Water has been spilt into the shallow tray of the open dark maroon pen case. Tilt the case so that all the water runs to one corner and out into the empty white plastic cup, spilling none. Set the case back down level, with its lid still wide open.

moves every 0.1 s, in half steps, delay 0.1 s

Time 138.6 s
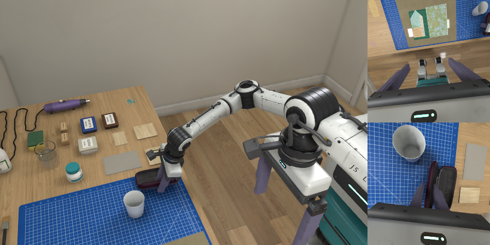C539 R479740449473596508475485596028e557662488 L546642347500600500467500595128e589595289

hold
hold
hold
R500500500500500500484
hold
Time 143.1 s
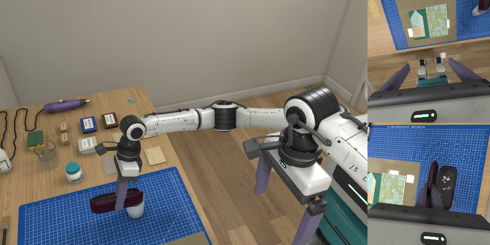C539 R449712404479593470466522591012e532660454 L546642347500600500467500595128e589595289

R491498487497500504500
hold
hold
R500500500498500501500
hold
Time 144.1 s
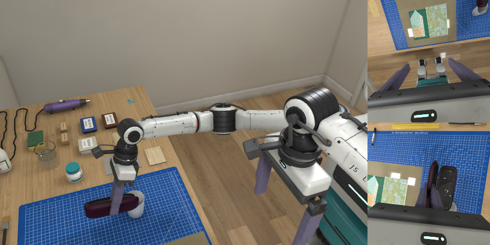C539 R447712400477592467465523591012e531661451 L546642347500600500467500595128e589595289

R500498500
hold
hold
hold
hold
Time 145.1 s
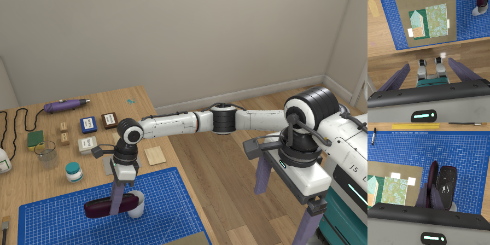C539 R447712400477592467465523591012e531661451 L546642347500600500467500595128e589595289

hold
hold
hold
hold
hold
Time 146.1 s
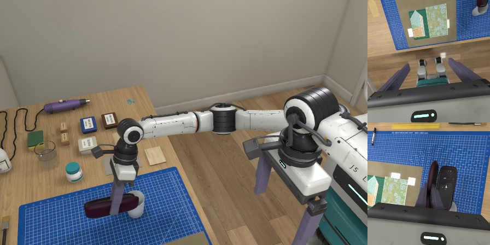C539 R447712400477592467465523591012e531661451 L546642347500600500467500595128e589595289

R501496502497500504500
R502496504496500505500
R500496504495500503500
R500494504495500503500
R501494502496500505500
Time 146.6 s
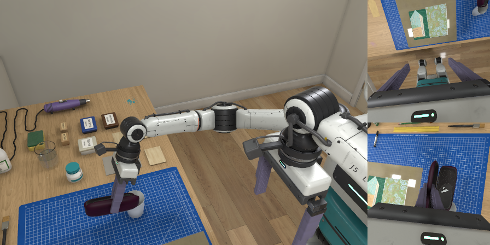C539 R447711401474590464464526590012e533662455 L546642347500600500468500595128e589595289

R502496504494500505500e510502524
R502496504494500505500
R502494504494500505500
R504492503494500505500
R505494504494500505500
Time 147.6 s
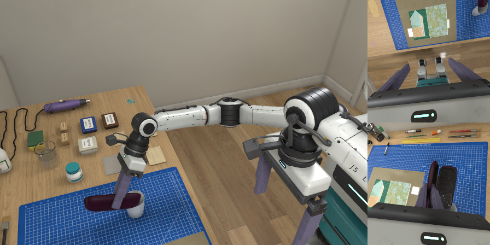C539 R448708403466582454462532587012e539665466 L546642347500600500467500595128e589595289

R505494504492498506500
R503492505492500506500
R505494504494500505500
R505494504493500508500
R505496504492500506500
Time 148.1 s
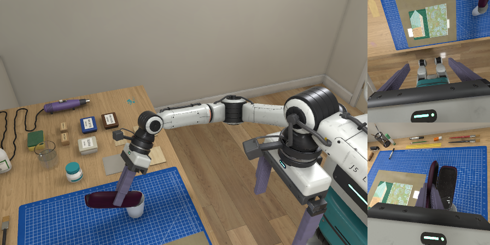C539 R449707404461576448459536584012e544667472 L546642347500600500467500595128e589595289

R504494507492500506500
R505494504490500507500
R505494506491500509500
R506492508491500509500
R506492508489500508500
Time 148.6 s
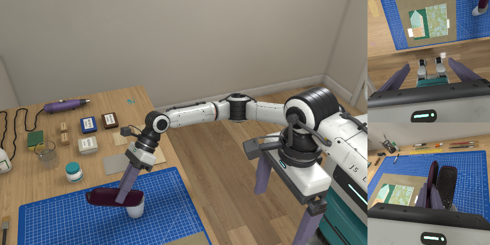C539 R451705406455568442456540581012e549668478 L546642347500600500467500595128e589595289

R506492508487500509500
R507492510488500511500
R507490510489500513500
R508488511487500514500
R511490512486498512500
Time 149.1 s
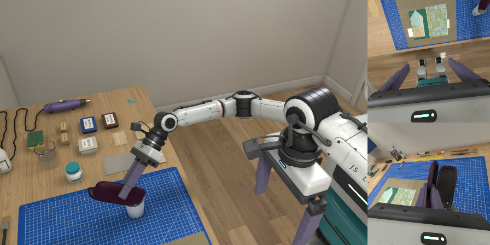C539 R453703408449556435452544576012e556669485 L546642347500600500468500595128e589595289

R513490511484498513500
R511492512484500513500
R512492514482500514500
R515490515481500516500
R516492519480500517500
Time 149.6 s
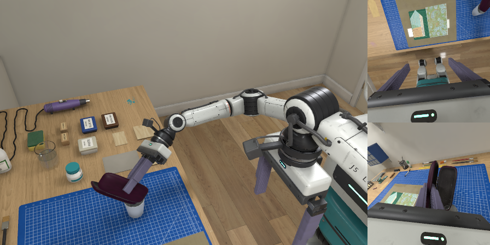C539 R455701411444540428447549569012e563671489 L546642347500600500468500595128e589595289

R518492518478498518500e539542502
R517494520479498520500
R516496521479500520500
R514498518481500515500
R511498512486500512500
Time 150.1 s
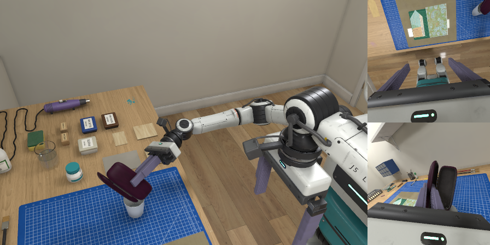C539 R460699418439512422437552558012e575687487 L546642347500600500467500595128e589595289

R506498508491500509500
R505500504
R502500499498500501500
hold
hold
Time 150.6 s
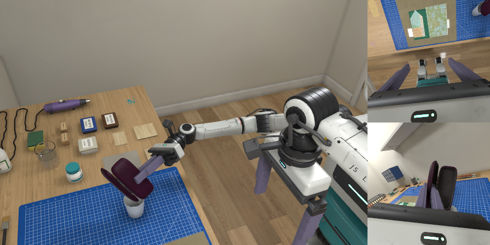C539 R462698419438505421434552555012e577691485 L546642347500600500467500595128e589595289

R500498500
hold
hold
hold
hold
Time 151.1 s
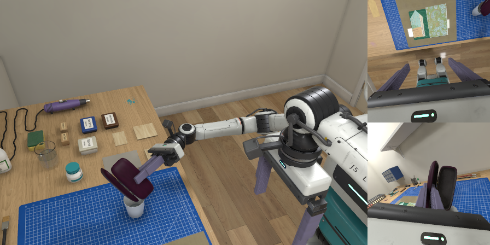C539 R462698419438505421434552555012e577691485 L546642347500600500467500595128e589595289

hold
hold
hold
hold
hold
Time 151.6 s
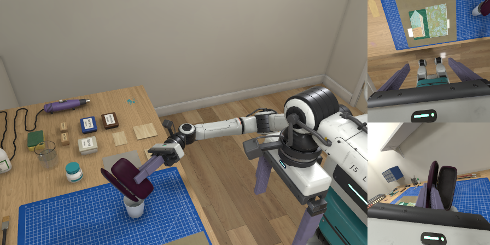C539 R462698419438505421434552555012e577691485 L546642347500600500467500595128e589595289

hold
hold
hold
hold
hold
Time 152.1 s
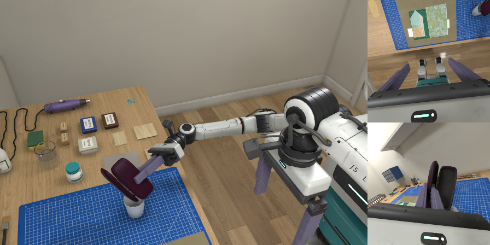C539 R462698419438505421434552555012e577691485 L546642347500600500467500595128e589595289

hold
hold
hold
hold
hold
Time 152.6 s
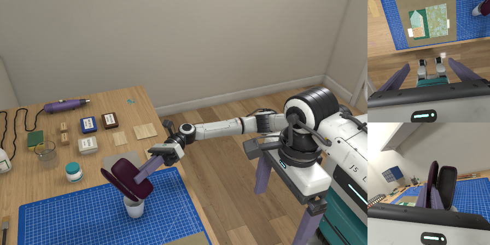C539 R462698419438505421434552555012e577691485 L546642347500600500467500595128e589595289

hold
hold
hold
hold
hold
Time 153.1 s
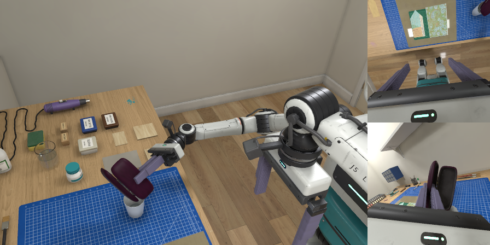C539 R462698419438505421434552555012e577691485 L546642347500600500467500595128e589595289

R499500498502500499500
R495500496505500497500
R493500490508500494500
R492502489511500490500
R488502486516500487500
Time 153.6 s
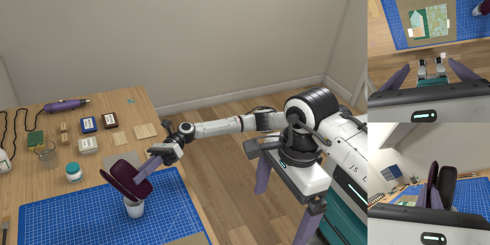C539 R461698418439510422436552557012e575686487 L546642347500600500467500595128e589595289

R485502485519500485500
R489504492522502482500
R496506500524502481500
R503508510526502480500
R507512519526502477500
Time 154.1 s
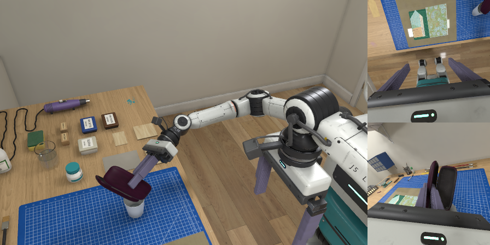C539 R458700415442536427445549567012e567668492 L546642347500600500468500595128e589595289

R512514528526502475500
R517516532526504475500
R520522535526504477500
R521526536527504479500
R523530540528504481500
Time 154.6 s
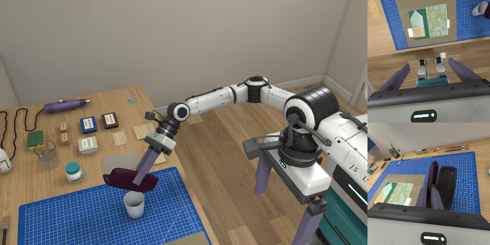C539 R462705424451565441458541581012e564659493 L546642347500600500467500595128e589595289

R524534542528504481500
R527540543530504480500
R527546543531506482500
R527550543530506484500
R529552543530506484500
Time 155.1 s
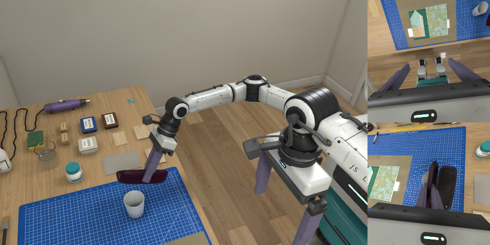C539 R469716435462586465468523592012e562659492 L546642347500600500467500595128e589595289

R530556545530504484500
R529558543530504484500
R525556539528504488500
R521550532522504491500e492506493
R516542521517504493500
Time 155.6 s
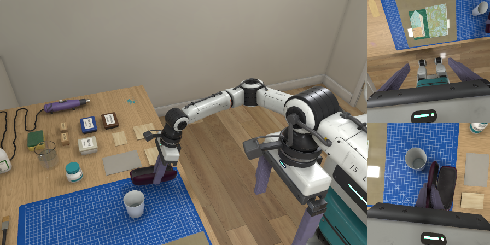C539 R476730446473596489473503596012e560662490 L546642347500600500468500595128e589595289

R509532513512502498500
R505526506
R501518502
R500510500
hold
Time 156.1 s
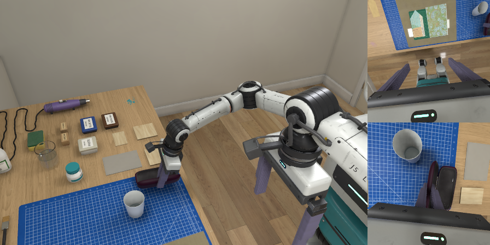C539 R478738449475597498474495596012e559663489 L546642347500600500467500595128e589595289

hold
R500502500500500500510
hold
R500502500500500500505
hold
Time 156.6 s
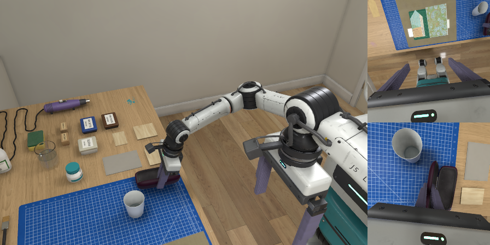C539 R478739449475597499474495596012e559664489 L546642347500600500467500595128e589595289

hold
hold
hold
hold
R500502500
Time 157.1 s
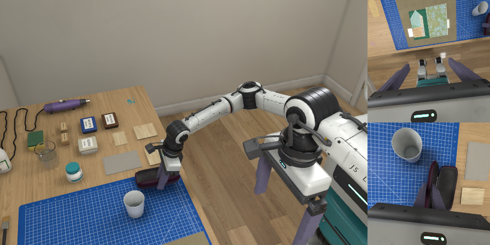C539 R478739449475597499474495596017e559664489 L546642347500600500467500595128e589595289

R500504500
hold
hold
R500500500500500500517
hold
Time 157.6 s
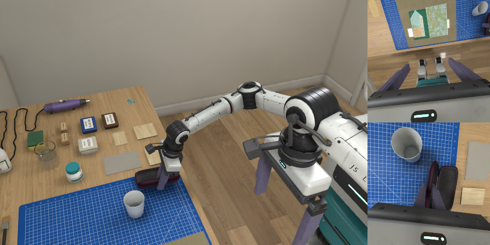C539 R478740449475597499474495596017e559664489 L546642347500600500467500595128e589595289

hold
hold
hold
hold
hold
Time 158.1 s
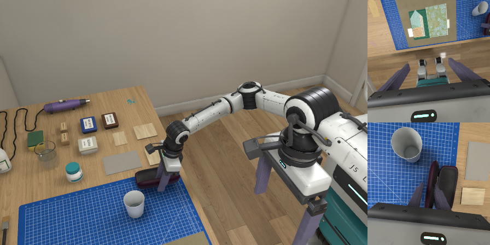C539 R478740449475597499474495596034e559664489 L546642347500600500467500595128e589595289

hold
R502488499
R506472499
R512452501
R518436500499500498510
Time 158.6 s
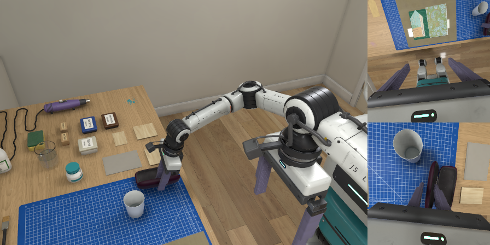C539 R479736449475597499474495596034e560661490 L546642347500600500467500595128e589595289

R521424501
R522420502500500500540
R519422501500500500540
R519432501499500498540
R514448502499500498540
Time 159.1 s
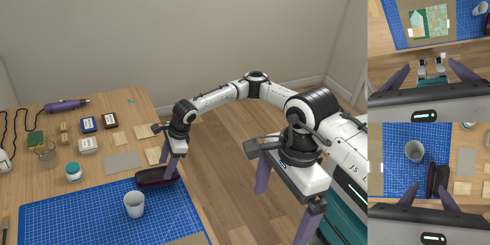C539 R485715450475597498474495596074e564654494 L546642347500600500467500595128e589595289

R509466500500500500540
R504484500502500499540
R502494499502500499540
R500500500499500498531
hold
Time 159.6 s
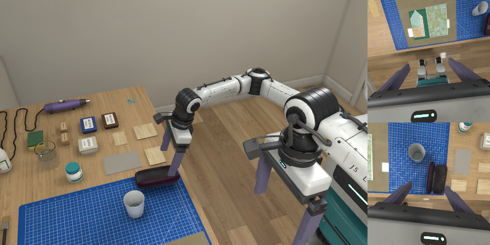C539 R487708450475597499474494596114e564653494 L546642347500600500468500595128e589595289

hold
hold
hold
hold
hold
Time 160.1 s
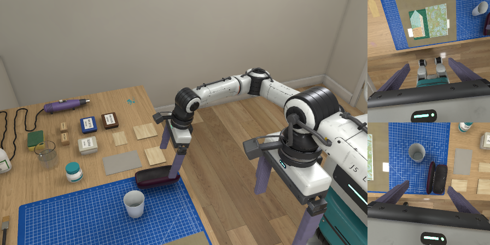C539 R486708450476597498474495596128e564653494 L546642347500600500468500595128e589595289

hold
hold
hold
hold
hold
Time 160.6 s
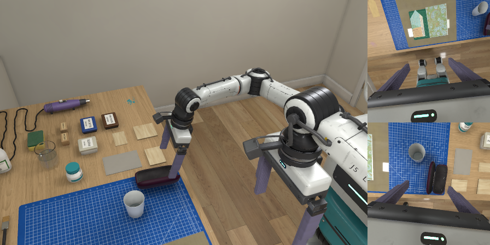C539 R486709450476597498474495596128e564653494 L546642347500600500467500595128e589595289

hold
hold
hold
hold
hold
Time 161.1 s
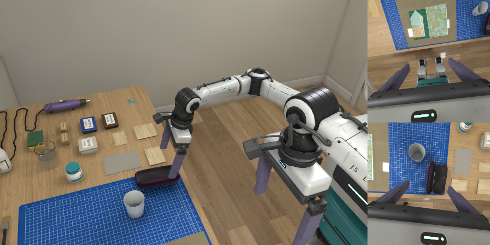C539 R486709450476597498474495596128e564653494 L546642347500600500467500595128e589595289

done
